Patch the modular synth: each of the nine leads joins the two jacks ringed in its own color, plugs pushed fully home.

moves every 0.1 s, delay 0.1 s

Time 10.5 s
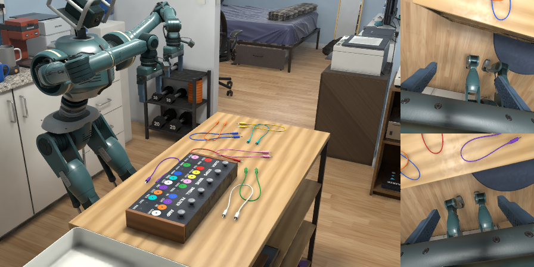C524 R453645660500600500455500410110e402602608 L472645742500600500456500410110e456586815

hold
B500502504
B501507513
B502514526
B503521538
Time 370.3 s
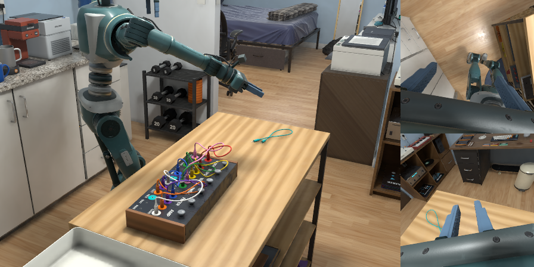C524 R565635652587550507509499400028e451573619 L439593833500600500547500412110e371549858

B533517574
B530516568
B527514562
B524512554
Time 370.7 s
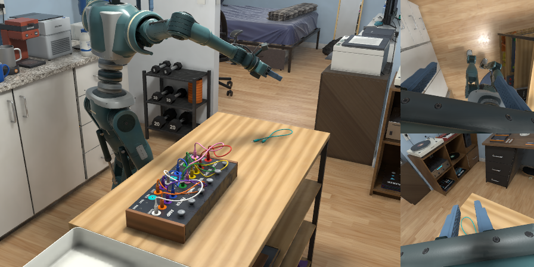C524 R588635704583550525530499405028e485573648 L427594853500600500564500423110e354549863

B521509545
B516507535
B512505525
B506503514
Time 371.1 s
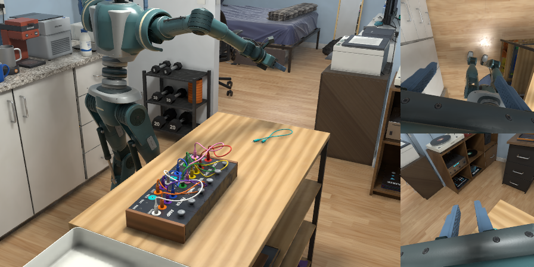C524 R596636736579550536542499409028e502573669 L417594864500600500574500432110e343549865

hold
hold
hold
hold
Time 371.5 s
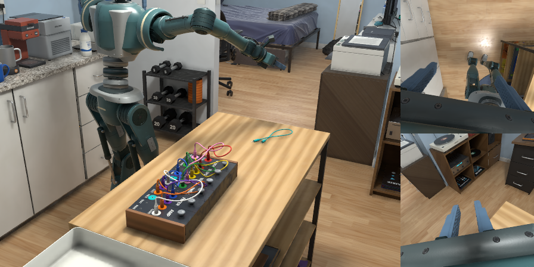C524 R596635739579549537543499410028e505573673 L416593865500600500574500433110e341549865

L500501501
hold
R500500500
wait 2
R500500499
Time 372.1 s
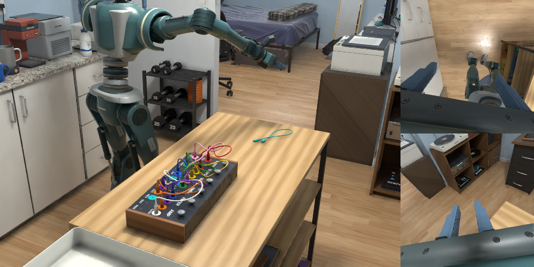C524 R596635739579549537543499410028e505573673 L416594865500600500574500433110e341549865

R503502496499501500500
R507506489497504500500
R511511482494506500500e504508501
R515517474491508500500e504514499
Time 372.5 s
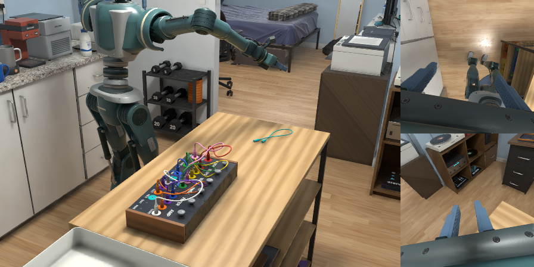C524 R598637736580550533540496408028e505573674 L416594865500600500575500433110e341549865

R517523466488510501500e506517500
R516529459485512504500e508519502
R513535455482512507500e509518504
R509540453479512510500e512521507
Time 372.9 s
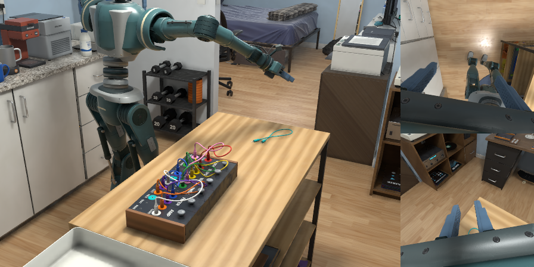C524 R605647721581557510526480406028e508580674 L416594865500600500574500433110e341549865

R503544452477511514500e513521509
R495546455476509519500e515523511
R487545459476506524500e515521515
R480543465476504528500e516521517
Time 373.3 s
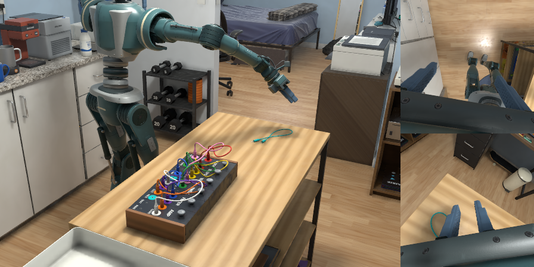C524 R605666701565572477521454414028e513589678 L416594865500600500575500433110e341549865

R475537472478501530500e515520519
R472531480481499533500e517518521
R470523487485497535500e517514523
R471514495489495534500e517510524
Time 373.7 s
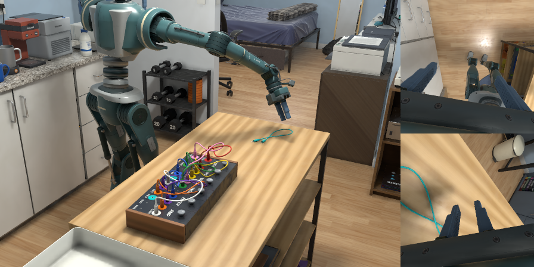C524 R595681690529583453544445429028e520597686 L416593865500600500574500433110e341548865

R473506501493494533500e514507523
R476499506496494532500e513507524
R478495509499494530500e511504523
R481492512501494526500e510501521
